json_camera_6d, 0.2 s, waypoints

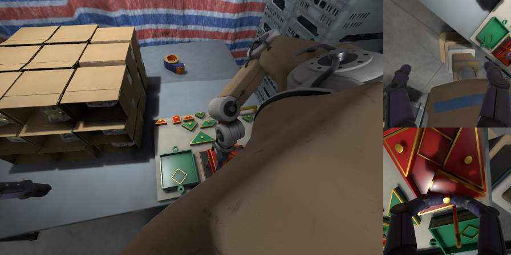R 113 142 655, 0 55 83, -17 82 -55, 8, tips 0 -13 129, 0 11 130. L -264 133 184, 0 56 83, 67 -62 42, 126, tips 0 75 146, 0 -74 147. Base. Head -48 56. Camera 708, 0 -56 -83
{"right": {"position": [0.113, 0.142, 0.655], "rotation": [0.985, 0.145, -0.093, -0.172, 0.820, -0.545], "gripper": 0.008, "thumb": [0.000, -0.013, 0.129], "index": [0.000, 0.011, 0.130]}, "left": {"position": [-0.264, 0.133, 0.184], "rotation": [-0.744, -0.554, 0.373, 0.668, -0.617, 0.416], "gripper": 0.126, "thumb": [0.000, 0.075, 0.146], "index": [0.000, -0.074, 0.147]}, "base": [0.000, 0.000, 0.000], "head": [-0.839, 0.977]}

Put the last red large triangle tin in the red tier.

{"right": {"position": [0.112, 0.142, 0.654], "rotation": [0.985, 0.145, -0.092, -0.172, 0.820, -0.546], "gripper": 0.000, "thumb": [0.000, -0.009, 0.126], "index": [0.000, 0.002, 0.125]}, "left": {"position": [-0.264, 0.133, 0.184], "rotation": [-0.744, -0.554, 0.373, 0.668, -0.618, 0.415], "gripper": 0.126, "thumb": [0.000, 0.075, 0.146], "index": [0.000, -0.074, 0.147]}, "base": [0.000, 0.000, 0.000], "head": [-0.838, 0.977]}
